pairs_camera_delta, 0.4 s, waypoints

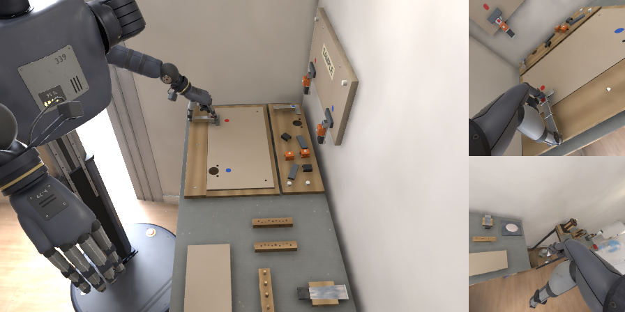R -215 139 537, 1 69 72, 77 45 -45, 96, tips 15 -12 123, 21 106 124, 4 106 125, -13 107 122, -28 104 102. L -120 -147 1373, 3 69 72, -100 4 0, 59, tips 15 3 125, 15 -97 126, 6 -44 63, -10 -43 56, -22 -42 51. Base. Camera 1783, -1 -69 -72

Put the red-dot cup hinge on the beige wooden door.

R: position x=+0 y=+0 z=+0 | L: position x=+7 y=-20 z=-17 rotation rx=+0.0 ry=-0.6 rz=+0.6 grip=+4 thumb thumb_x=+0 thumb_y=+4 thumb_z=-1 index index_x=+0 index_y=-2 index_z=+0 middle middle_x=+0 middle_y=+0 middle_z=+1 ring ring_x=+0 ring_y=+0 ring_z=+1 little little_x=+0 little_y=+0 little_z=+0 | base forward=+0 left=+0 turn_left=+0.0
